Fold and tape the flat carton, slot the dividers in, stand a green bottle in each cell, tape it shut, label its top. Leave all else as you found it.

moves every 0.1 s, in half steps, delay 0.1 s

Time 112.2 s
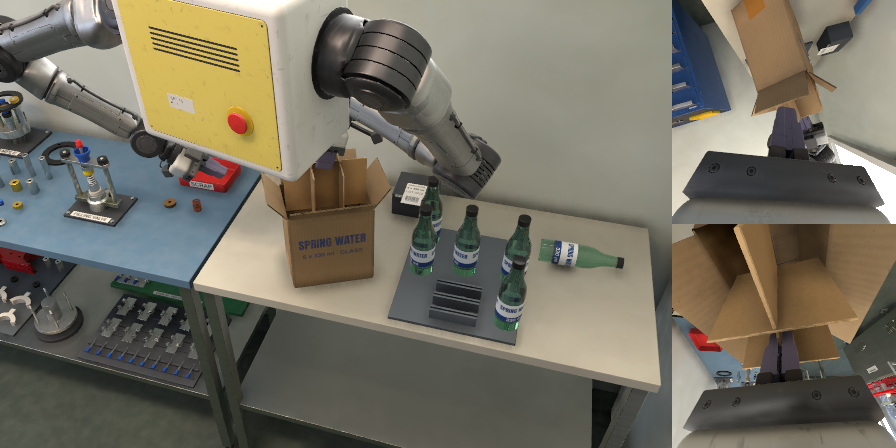C541 R486717548475597494515498401002e557679495 L429718548582558501531456584000e331637544

hold
hold
R500522500502500498500
R500544500e496506494
R498562498e493510489
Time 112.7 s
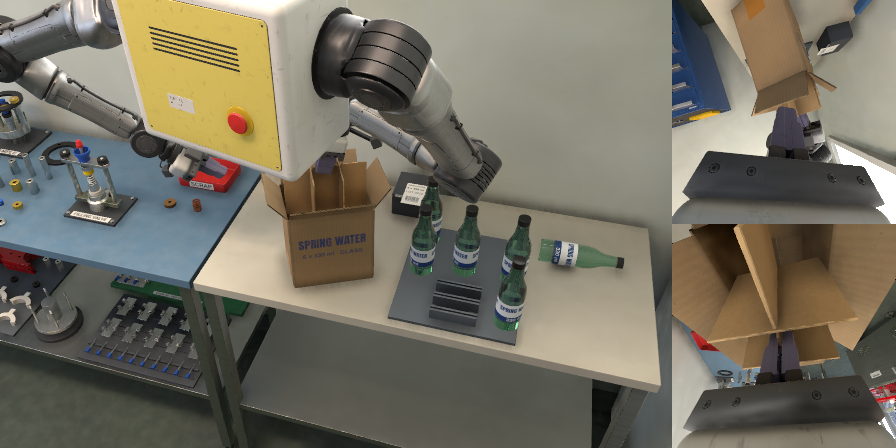C541 R486721547476597496515500401002e557680493 L429718548582558501531456584000e331637544

R500572500e487512487
R500578500e483514487
R500578502e481516489
R500580500e477516490
R500580500e474514494
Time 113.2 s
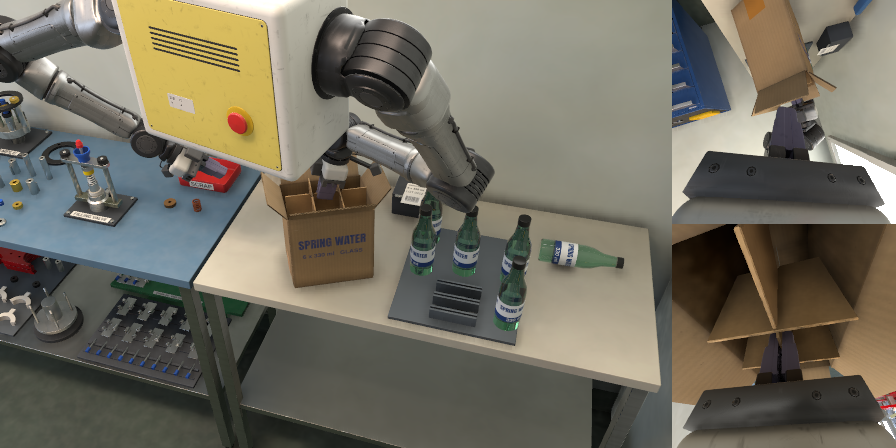C541 R486741547476597496515500401002e552684490 L429719548582558501531456584000e331637544

R502576500e474512496
R500572500e474512498
R500560500
R500546500500500500516
R500524500
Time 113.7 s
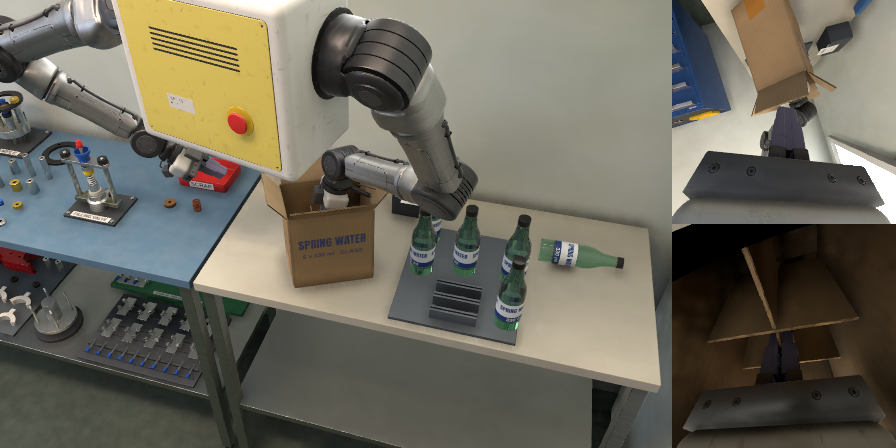C541 R486760547475597496515500401002e546687489 L429719548582558501531456584000e331637544

hold
R502500500
hold
hold
hold
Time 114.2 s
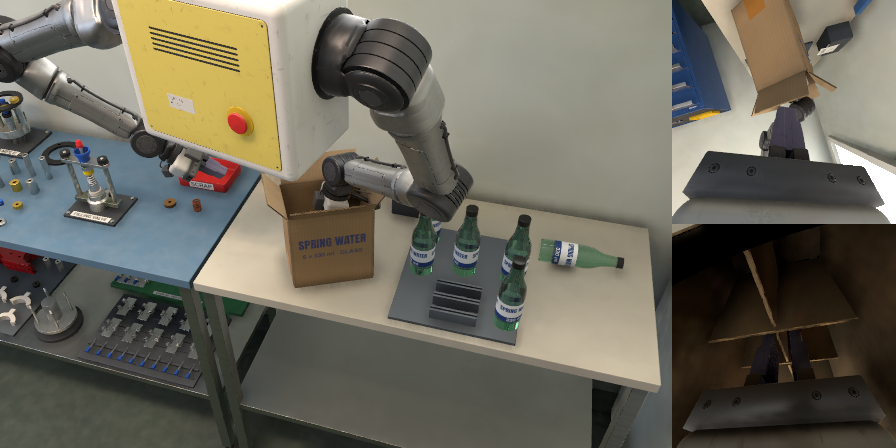C541 R486763547475597496515500401018e544687489 L429718548582558501531456584000e331637544

hold
R500452502
R500402502
R502384502e546478505
R500386498500500500532e541476511
R498384500e533478514
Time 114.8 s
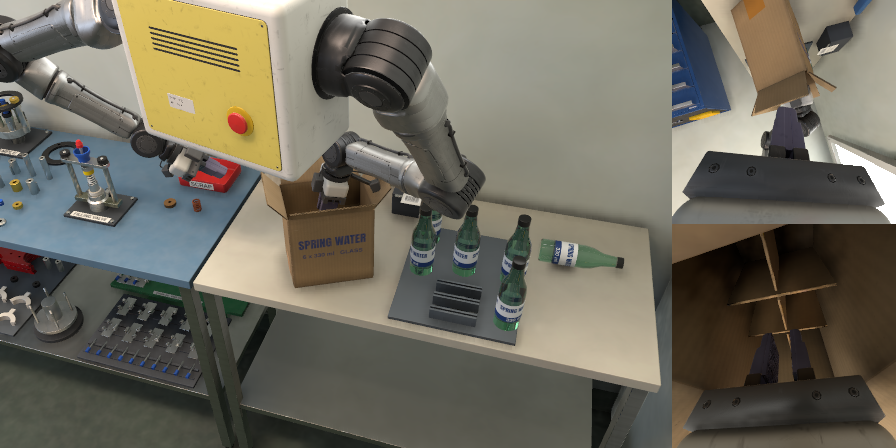C541 R487746548475597497515500401018e551684489 L429718548582558501531456584000e331637544

R502384498e529478516
R522400496498500498500e535476511
R549424494498500496500e544472499
R581460488501500492500e560470480
R607488484501500488500
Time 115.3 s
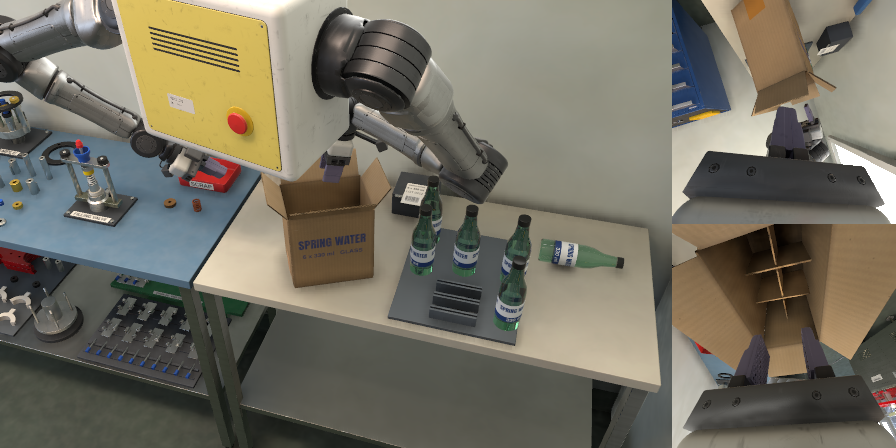C541 R492719547477597497515500401047e561678492 L429718548582558501531456584000e331637544

R622502481501500488500
R624504483501500488500
R624506483501500486500
R624506483501500486500e560456452
R624504483501500488500
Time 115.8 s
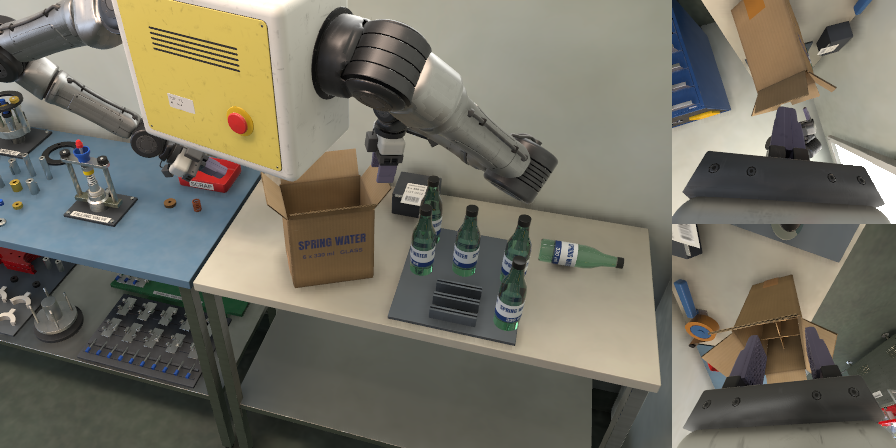C541 R524718543488599498515500401050e579669479 L429718548582558501531456584000e331637544

R615504485501500488500
R571504489
R522500498
hold
hold
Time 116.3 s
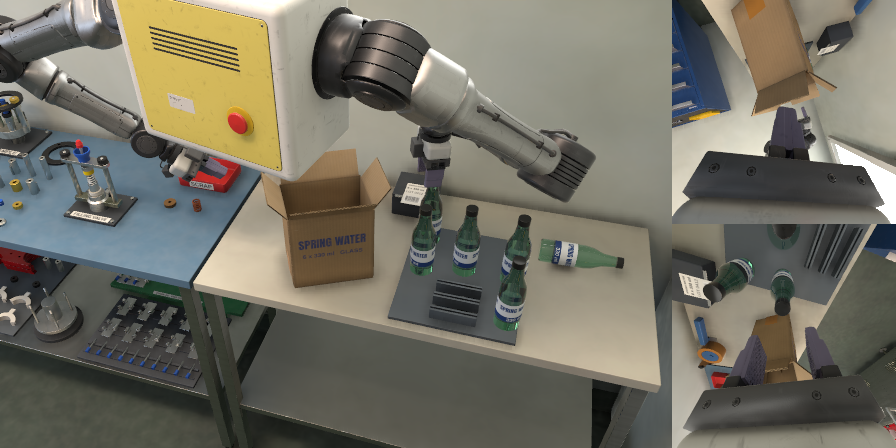C541 R547718540496600499515500401050e589661470 L429718548582558501531456584000e331637544

hold
hold
hold
R498502500
hold
R498500500
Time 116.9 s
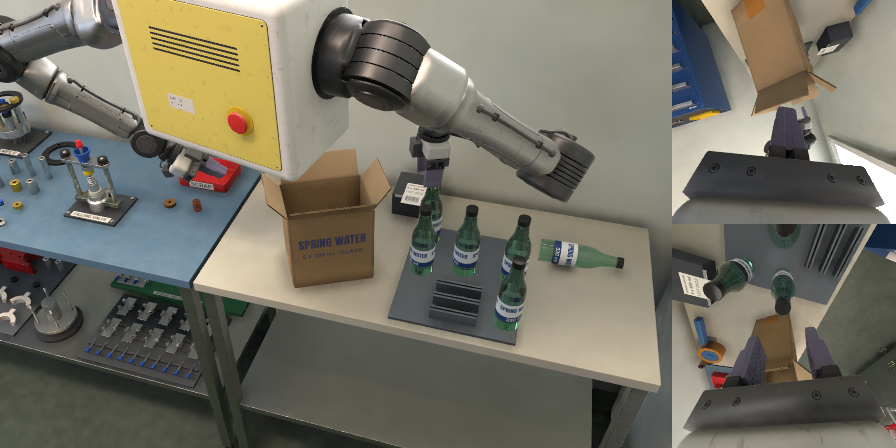C541 R546719540496600499515500401050e589661470 L429718548582558501531456584000e331637544

hold
hold
R502544500
R502586500
R500588498e478526502
R502568500502500498500e484518505
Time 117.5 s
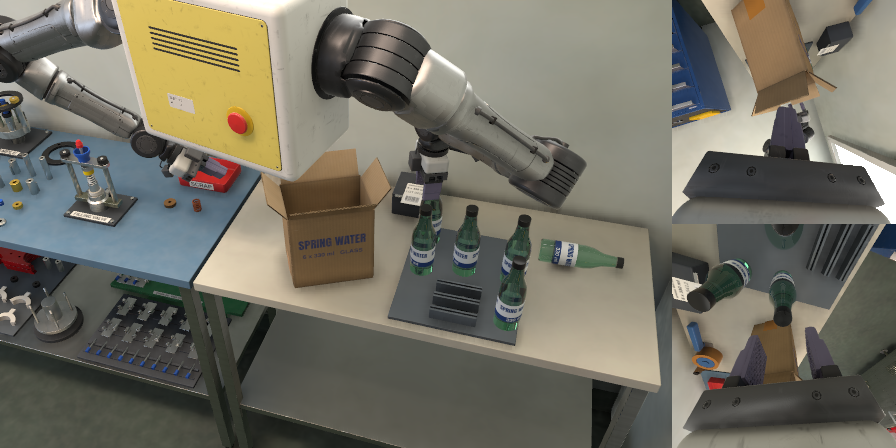C541 R546732539496600499515499401050e585666470 L429718548582558501531456584000e331637544

R502550502
R500542500
R500538500
R500534500
R500520500
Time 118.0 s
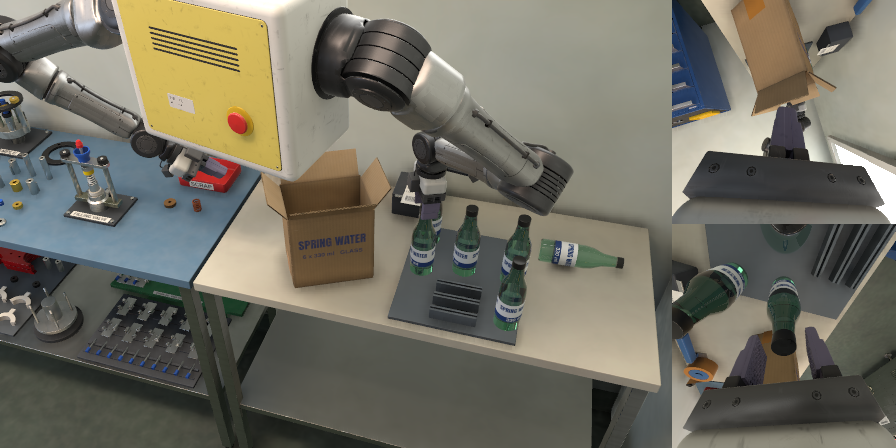C541 R547744540497600500515500401050e581670471 L429718548582558501531456584000e331637544

hold
R500500500
R500500500500498500460
R500500500500498500460
R500500500500500500460
hold
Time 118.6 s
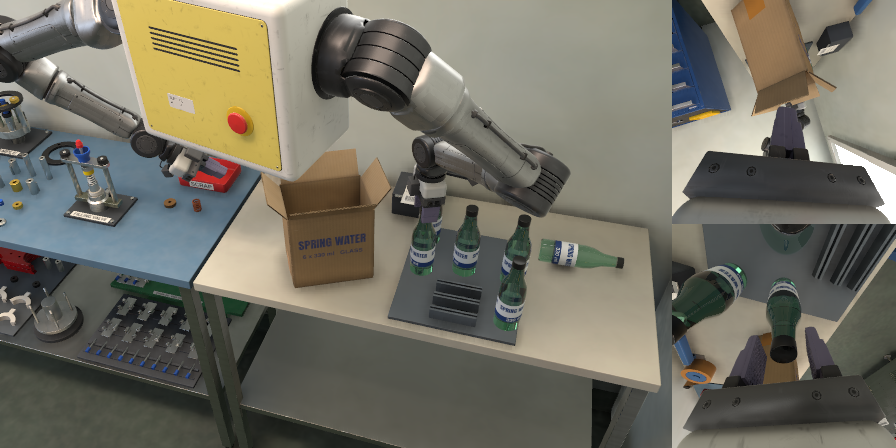C541 R547745540497600500516500401050e581670471 L429718548582558501531456584000e331637544

hold
R500500500500500500460
R500500500500500500467
hold
hold
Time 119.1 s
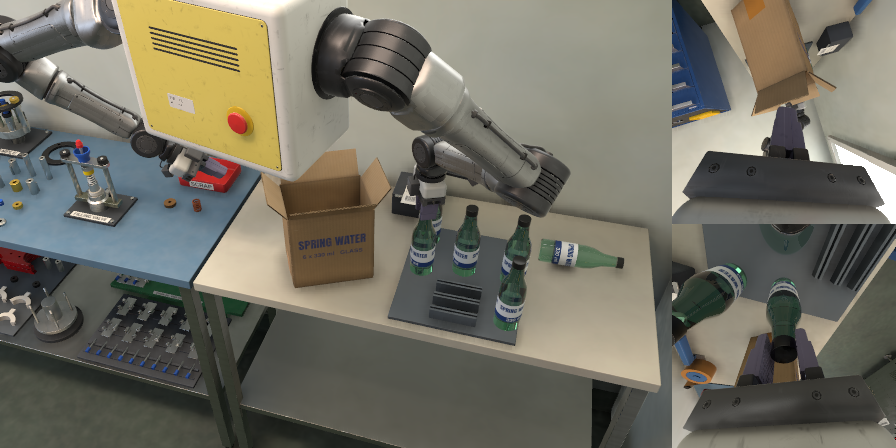C541 R547745540497600499516500401029e581670471 L429718548582558501531456584000e331637544

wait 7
R500466500
R500428500
R504394502
R504374502e538454499
R502368502e538452503
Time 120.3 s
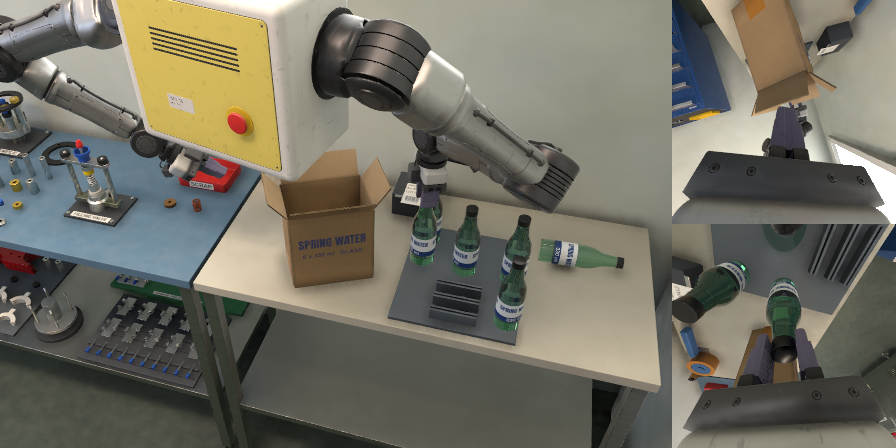C541 R546732539497600499516499401029e585666470 L429718548582558501531456584000e331637544

R502370504e534454507
R502372502e529456510
R502372502e527456514
R498376504e523458520
R489382507e516460529
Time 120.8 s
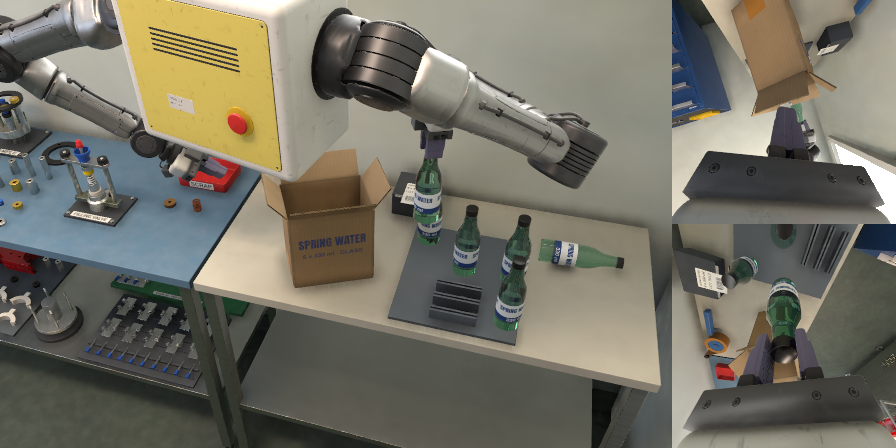C541 R547698539497600499516499401029e593654472 L429718548582558501531456584000e331637544

R471402516e502470548
R448428524e497468568
R421456536e487462591
R402476545e466478604
R390490550e448492608
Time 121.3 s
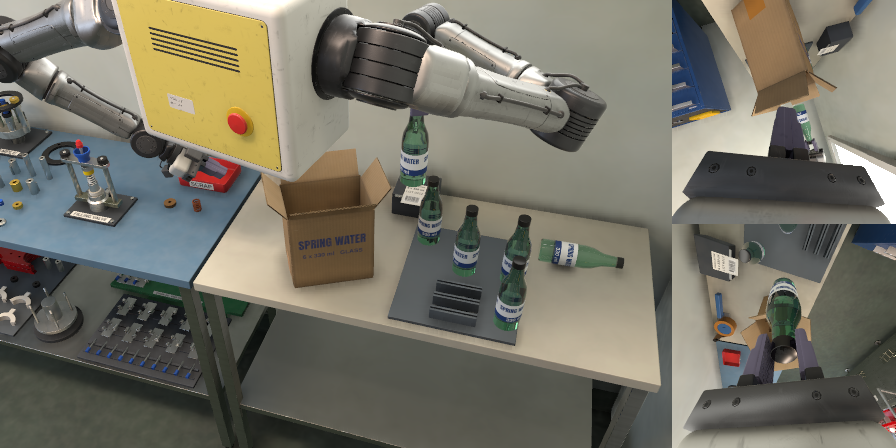C541 R535676544497600499516500401029e594644488 L429719548582558501531456584000e331637544

R386496550e440488608
R388496550e428492601
R396494546e423502587
R434496527e450504550
R479496508
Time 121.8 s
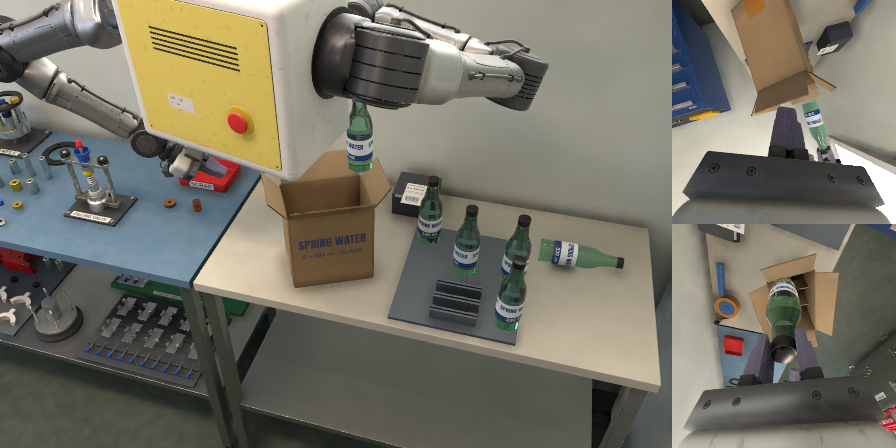C541 R505675558497600499516500401029e575643516 L429718548582558501531456584000e331637544

hold
hold
R500536500
R500576500
R500594498
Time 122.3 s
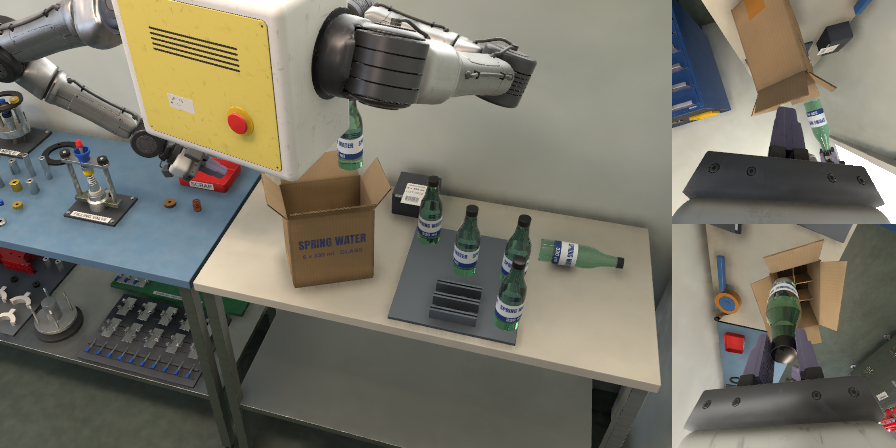C541 R502680559497600500516501401029e572647516 L429718548582558501531456584000e331637544

R502594500
R502596500e490538479
R502594500e487534483
R502582500e487530485
R500572500e487528487
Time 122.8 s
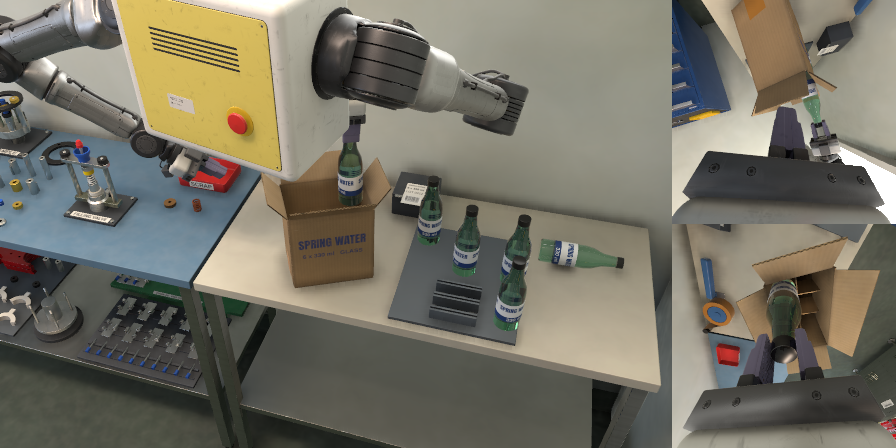C541 R502707559497600500516500401029e569658510 L429718548582558501531456584000e331637544

R500576500e483528487
R500586500e479532486
R500594498e475534488
R500596500e471534490
R502580500e473528492
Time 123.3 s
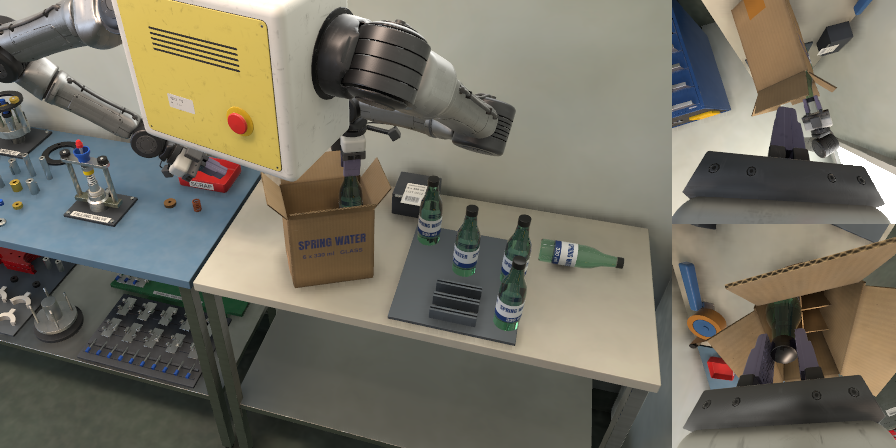C541 R502732559497600500516500401029e563667506 L429719548582558501531456584000e331637544

R500556500e478520494
R500538500e484512497
R500528500500500500510e490508499
R502514502500500500507
hold
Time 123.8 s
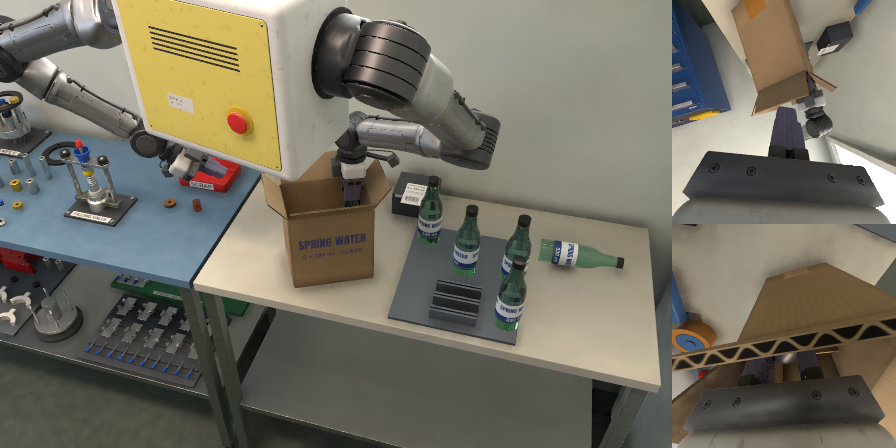C541 R502745558497600500516500401029e559671505 L429719548582558501531456584000e331637544

hold
R500496500
hold
hold
hold
R500450500500500500515
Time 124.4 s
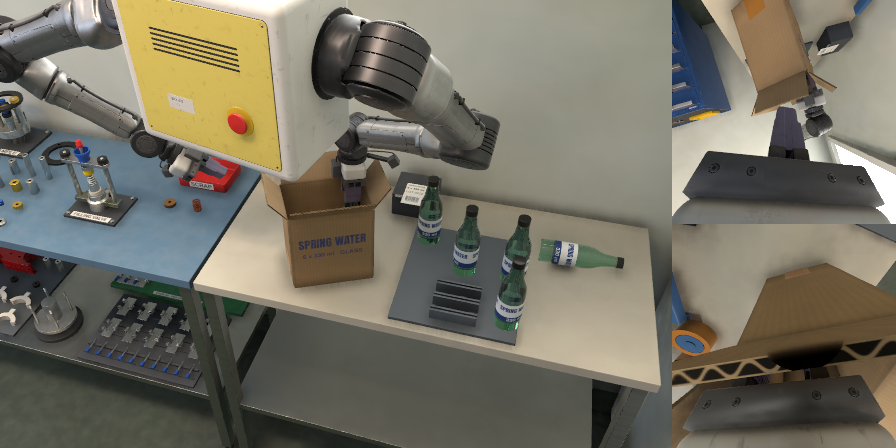C541 R502745559497600500516500401036e559671505 L429718548582558501531456584000e331637544

R500400500
R508382503e541456513
R516394501e541454513
R546424505
R577456512
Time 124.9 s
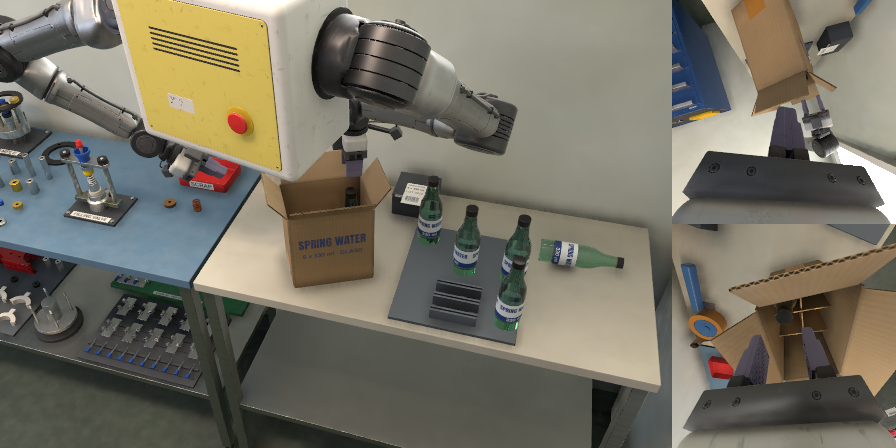C541 R504723559497600500516501401048e567662507 L429718548582558501531456584000e331637544

R605484516
R619498521
R623504519e549468468
R623504519e542468473
R625504521e534472474
